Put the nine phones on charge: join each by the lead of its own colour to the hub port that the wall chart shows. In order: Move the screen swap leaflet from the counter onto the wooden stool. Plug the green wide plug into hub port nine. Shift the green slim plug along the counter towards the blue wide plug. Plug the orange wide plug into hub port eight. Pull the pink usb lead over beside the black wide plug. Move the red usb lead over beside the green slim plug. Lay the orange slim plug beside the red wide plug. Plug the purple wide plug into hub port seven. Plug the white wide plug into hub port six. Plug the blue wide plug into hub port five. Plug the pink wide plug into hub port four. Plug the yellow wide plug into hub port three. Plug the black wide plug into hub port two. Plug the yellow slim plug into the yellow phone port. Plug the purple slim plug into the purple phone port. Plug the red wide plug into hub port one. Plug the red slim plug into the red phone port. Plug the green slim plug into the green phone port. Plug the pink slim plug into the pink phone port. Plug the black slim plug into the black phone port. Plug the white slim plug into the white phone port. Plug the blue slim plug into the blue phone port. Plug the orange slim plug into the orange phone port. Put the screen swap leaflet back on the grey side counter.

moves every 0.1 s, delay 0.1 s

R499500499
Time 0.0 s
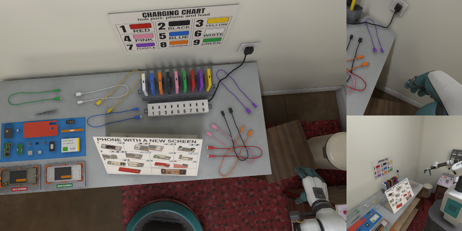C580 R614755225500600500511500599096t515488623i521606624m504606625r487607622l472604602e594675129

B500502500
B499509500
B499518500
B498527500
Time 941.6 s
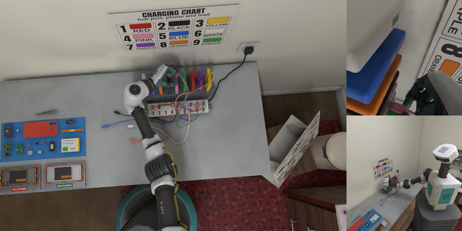C580 R505771336590543495506499600000t516537605i519558607m506545563r490543556l478542551e487748240

hold
hold
R500507498501498500500
R500507498502496500500
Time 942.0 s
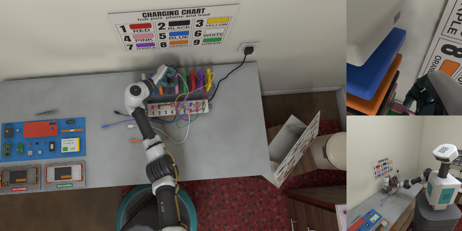C580 R505771336590543496505499600000t516537605i519558607m506545563r490543556l478542551e488748240

R500507498502497500500
R499507498502500500500
R499507498502503500500
R499507498500503499500
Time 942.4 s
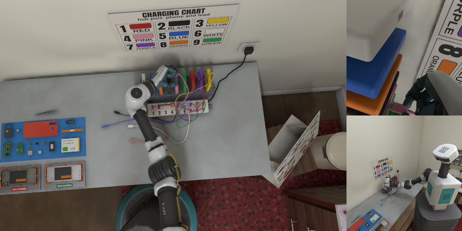C580 R505771336590544499503495600000t515537605i519558607m506545563r490543556l478542551e489750239

hold
R500508498499499500500
Rt506521486i504480487
hold
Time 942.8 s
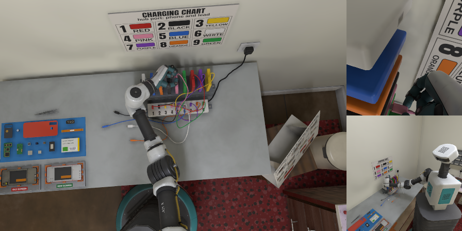C580 R505771336590543499504494600000t515538605i519558607m506545563r490543556l478542551e489749239

hold
R499508497499499499500
R499508497499498499500
hold
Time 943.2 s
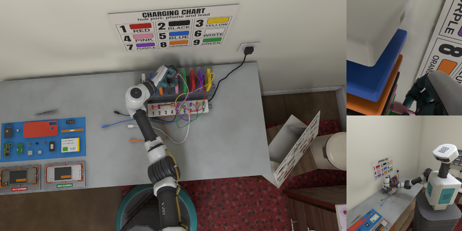C580 R505771336590543500503494600000t515538605i519558607m506545563r490543556l478542551e489750239

R500509496499500500500
R500509496499502500500
R500509497499503500500
R499509497
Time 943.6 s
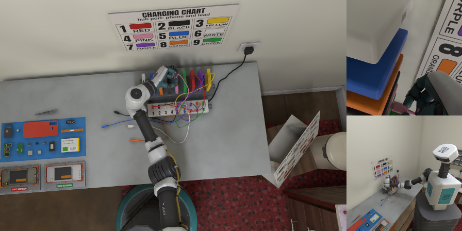C580 R505771336590543499504494600000t515538605i519558607m506545563r490543556l478542551e489750238

R499510497498500500500t507521486
R500510497498499500500
hold
R500509497499499499500
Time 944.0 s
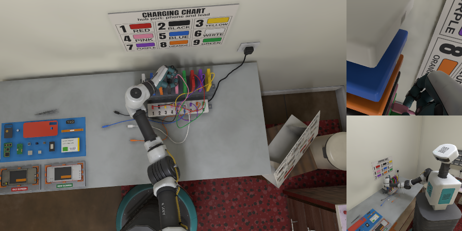C580 R505772336590544499504494600000t515538605i519558607m506545563r490543556l478542551e489750239

hold
hold
hold
R500510498499499500500
hold
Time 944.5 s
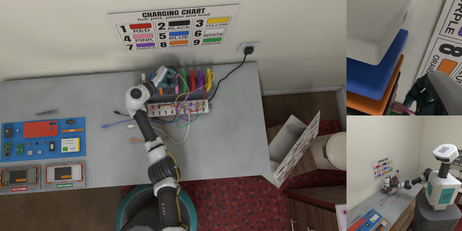C580 R505772336590543500503494600000t515538605i519558607m506545563r490543556l478542551e489750238

R500511497498500500500
R500511497498501500500
R500509498499502499500
Rt507522486i504481488
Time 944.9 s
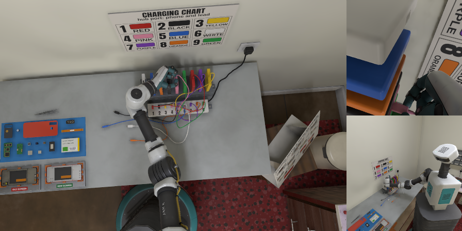C580 R505772336590544499504494600000t516537605i519558607m506545563r490543556l478542551e489750238

R499510498499500500500
hold
R500510497498499500500
hold
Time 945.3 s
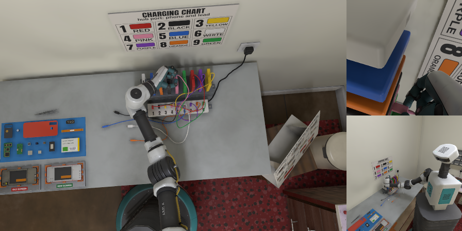C580 R505772336590544499504494600000t516538605i518558607m506545563r490543556l478542551e489750238

hold
R499504499
R498500499t506517490i503485492
R499499499t502506497i501494498
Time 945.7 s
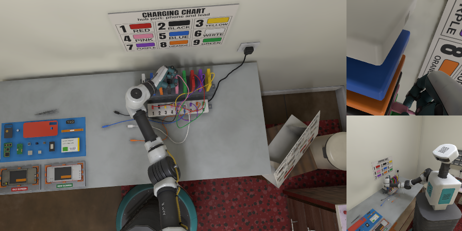C580 R505772336590544499503495600000t517537605i519558607m506545563r490543556l478542551e489750238

R499500499t499499500i500501500
Rt499497500i500503500
Rt499497501i500503500
hold
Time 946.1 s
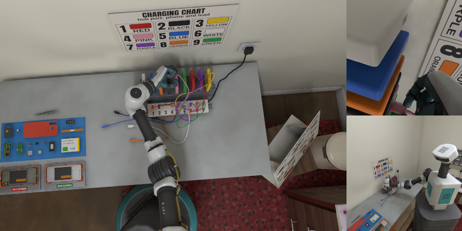C580 R505772336590544499503496600003t516534606i518561607m506545563r490543556l478542551e489750238

Rt500499499
Rt500498499i499501500m500499505r500498503l500499501
Rt501498500m500498507r500498506l501498505
Ri500501500m500498508r500499505l500499504
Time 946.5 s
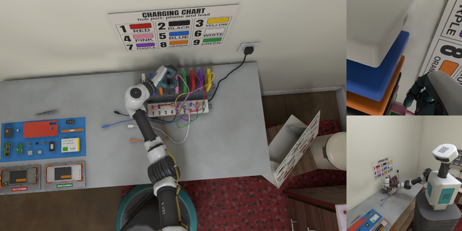C580 R505772336590543499503496600006t516532606i518562607m506544565r490541557l478541551e489750238

R499500499i500501500m500500506r500500503l500499503
R495497499m500501504r500500502l501498503
R490492499t500499500m500501503r500500502l501498503
R486487497r500500502
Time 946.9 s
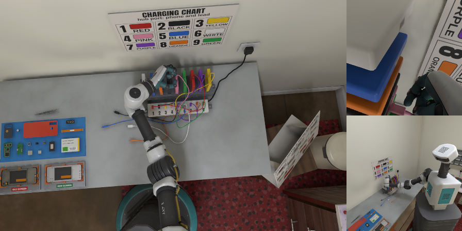C580 R504771336590543499503496600007t517531606i518563607m506543573r490541562l479539556e488750239

R483483495t500499500r500500502
R480480493501500501500r500500502l500501501
R476478491502501505500
R468483486504502514500r500500502l500501501
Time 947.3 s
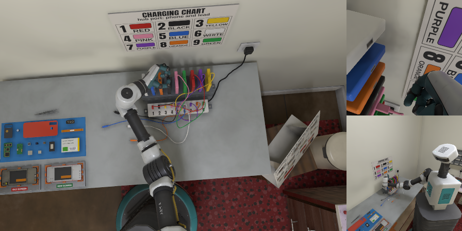C580 R496764334589545499504495600008t517531606i518563607m506544574r490541565l479539558e485749239

R460493480506502523500l500500501
R452505473506501528500
R448514469506501531500
R449522469506502533500
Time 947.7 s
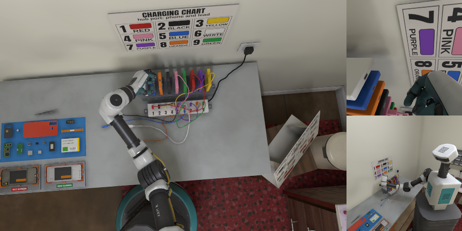C580 R477763326569572503508488599008t517531606i518563607m506544574r490541566l479539559e479751235

R452530470505502535500
R459539474504502535500
R467545478503503534500i500501500
R472547479503504534500
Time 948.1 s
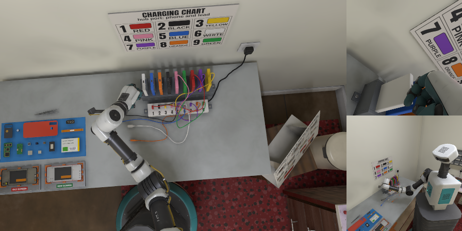C580 R455780314521597508519488597008t517531606i518564607m506544574r490541566l479539559e480762221

R475544478504505535500
R477537478505505534500
R478532479504505533500
R480529486503504527500
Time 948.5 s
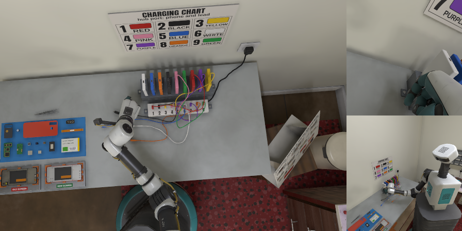C580 R444795307479597514529492595009t517531606i518564607m506544574r490541566l479539559e488768211

R482529494502503519500
R485526500501502510500
R489520502
R494511502
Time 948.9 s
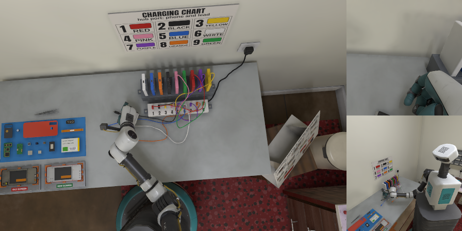C580 R436806305457589518534498594009t517531606i518564607m506544574r490541566l479539559e491771204

hold
hold
R500500499
R498502500t500505500i500495500
R492508504499500499500
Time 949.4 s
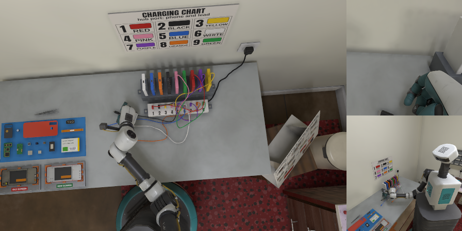C580 R436808305457589518534498594009t517531606i518564607m506544574r490541566l479539559e490771204

R486514507498500499500i500495500
R486515507498501499500i500495500
R490513504i500495500
R495511502t500501500i500495500
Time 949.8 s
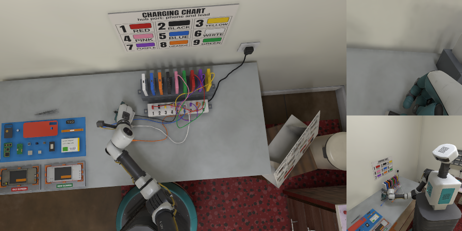C580 R431812308458590516534499594001t517535606i518559608m506544574r490541566l479539559e484769207

R498510500t500502500i500495500
R500508499t500503500i500495500
R500506500t500503500
R500505501t500500499i500498499
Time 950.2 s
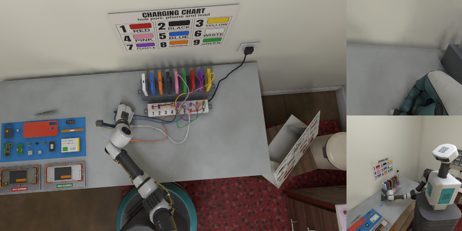C580 R430816308458590516535499594000t517537607i519553608m506544574r490541566l479539559e483769208

R500506501t501502498i501496497m500500498r500500498l500501499
R501506501m500500497r500500497l500501498
R501505500t500503499i501496498m500500497
R500503501i501497499m500500497r500500497l501500498
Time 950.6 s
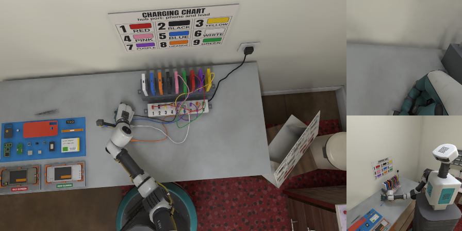C580 R430817309459590516535500594000t518538605i519551607m507544572r490541565l478540558e482768209

R500503501t500503499i501497498l501500498
Rt500504499i501496498m500500497r499500498l500500498
R500504499
R500504498t500502500i500498499m499500500
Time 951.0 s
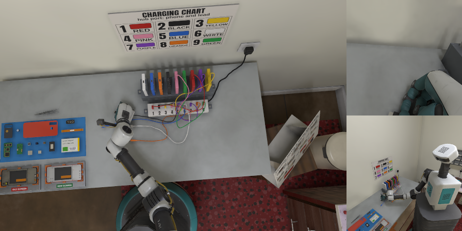C580 R431818310458590516535499594000t518539604i520550607m507544569r490541562l479540556e482768209

R500504497t499497501i498504500m500500504r500500502l500500502
R500504497t499493503i498511501m500500506l501499503
Rt499492503
R500505498t498491504i498507501r500500502l500500502
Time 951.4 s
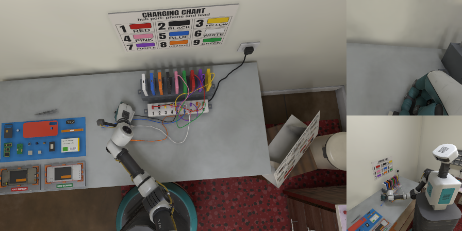C580 R431818310458590516535499594000t519538604i519557607m506544573r490540563l479539558e482768209

R500506498t498491503i499503500r500500502l500500502
R500507498r500500502
R500507498499500499500t497493503
Rt497494503r500500501
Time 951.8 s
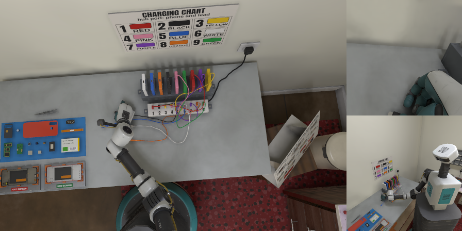C580 R431818310458589516535499594005t519533604i518562608m506544574r490540565l478539560e482768209

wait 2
R500507497t497496503
hold
Rt496497503
hold
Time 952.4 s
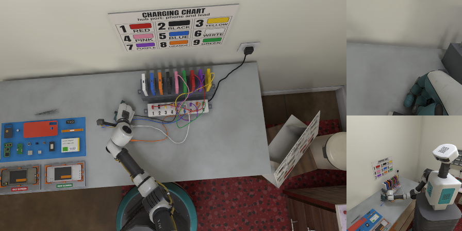C580 R431817310459590516535500594007t518531605i518562607m506544574r490540566l478539560e482768209

hold
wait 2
Rt497497502
hold
Rt497498501
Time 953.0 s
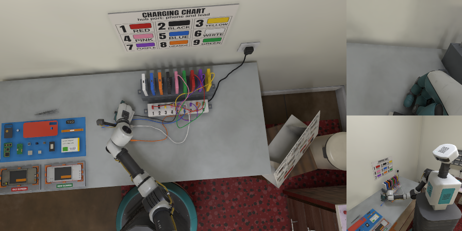C580 R430817310459590516535500594006t518532605i518562607m506544574r490540566l478539560e482768209

hold
hold
R501507498t497498501
hold
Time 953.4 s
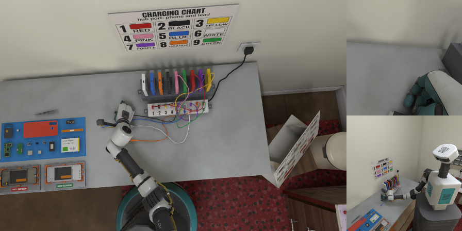C580 R430818309459590516535500594006t518532604i518562607m506544574r490540566l478539560e482768209

Rt497499500
Rt497499501
hold
hold
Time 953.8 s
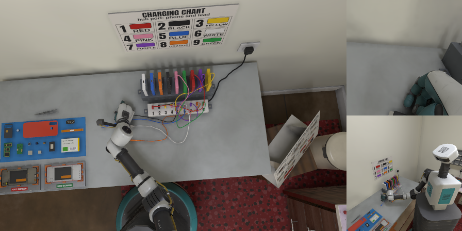C580 R430818309459590516535500594006t517532603i518562607m506544574r490540566l478539560e482768209

hold
Rt498498502
hold
hold
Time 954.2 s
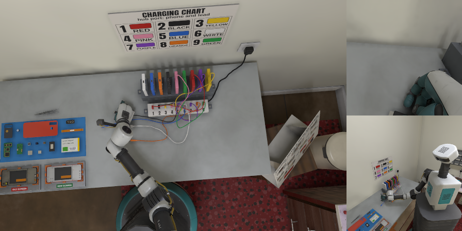C580 R430818309459590516535500594006t517532603i518562607m506544574r490540566l478539560e482768209

hold
R501503498
R501500498t499496503i500499500
R500497497t500500502i500496498m500500499r500500499l501500499
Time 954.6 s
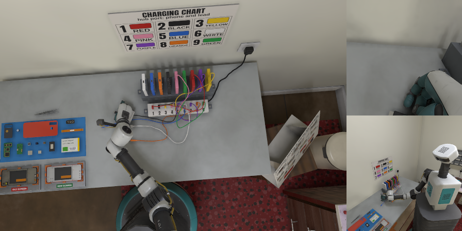C580 R431818309459590515535500594006t517531603i518562607m506544574r490540566l478539560e482768209

R499495496t501503501i501495498m500500497r500500497l501500497
R498494494t502507499i501495497
R498496494t500500501i499504501m500500502r500500501l500500501
R498498495t500498502m500500502l500500502
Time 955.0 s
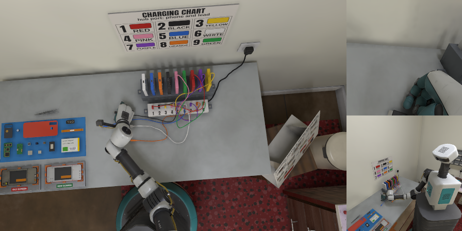C580 R430816308459590515535500594002t517533605i519557605m506544571r490540564l479539558e483769208

Rm500500502
Rt500498501i500502501m500500501
hold
hold
